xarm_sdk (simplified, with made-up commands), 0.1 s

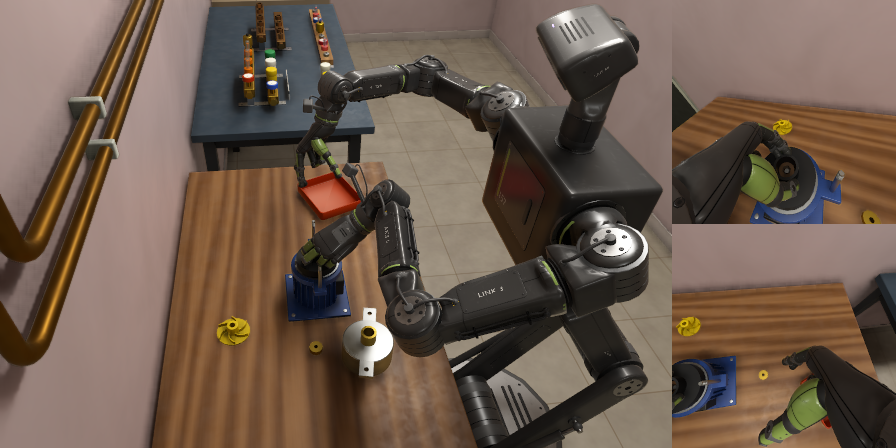R 443 -327 982, -22 54 -81, 75 -44 -50, 96, tips 15 -9 124, 24 101 126, 6 103 125, -10 40 66, -21 39 59. L 471 -119 933, 28 -41 -87, -82 -57 0, 34, tips 15 -22 125, 24 -69 126, 7 -72 125, -10 -40 66, -21 -39 60. Base. Camera 552 734 1772, -11 -74 -66, -99 13 2
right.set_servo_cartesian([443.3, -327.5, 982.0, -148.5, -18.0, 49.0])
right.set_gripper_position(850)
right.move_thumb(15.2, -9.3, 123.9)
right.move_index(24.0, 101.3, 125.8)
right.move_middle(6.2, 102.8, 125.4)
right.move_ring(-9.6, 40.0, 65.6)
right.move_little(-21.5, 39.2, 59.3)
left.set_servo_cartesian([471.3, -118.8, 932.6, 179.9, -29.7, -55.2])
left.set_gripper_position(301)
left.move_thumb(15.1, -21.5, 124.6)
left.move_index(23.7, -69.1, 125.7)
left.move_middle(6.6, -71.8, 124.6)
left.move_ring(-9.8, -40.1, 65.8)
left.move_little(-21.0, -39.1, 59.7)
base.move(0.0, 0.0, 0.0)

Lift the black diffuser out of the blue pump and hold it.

right.set_servo_cartesian([443.2, -327.5, 982.0, -148.5, -18.1, 49.1])
right.set_gripper_position(845)
right.move_thumb(15.4, -8.9, 124.1)
right.move_index(24.1, 103.3, 125.6)
right.move_middle(6.1, 103.0, 125.4)
right.move_ring(-9.6, 40.4, 65.4)
right.move_little(-20.9, 39.3, 58.8)
left.set_servo_cartesian([471.0, -119.1, 932.5, 179.9, -29.7, -55.2])
left.set_gripper_position(145)
left.move_thumb(17.1, -45.7, 118.0)
left.move_index(22.2, -57.0, 122.3)
left.move_middle(5.6, -60.2, 121.6)
left.move_ring(-9.8, -40.1, 63.3)
left.move_little(-21.0, -39.1, 57.7)
base.move(-0.1, -0.2, 0.0)
